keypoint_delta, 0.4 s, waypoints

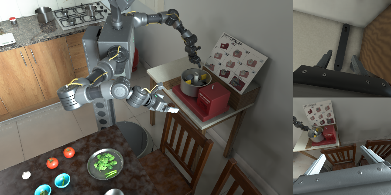R 98 812 849, 70 59 41, 54 -5 -84, 110. L 429 1213 1751, 40 89 22, 49 0 -87, 62. Base. Camera 1314, -1 67 74, 100 1 0

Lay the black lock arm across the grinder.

R500500500 L508519504
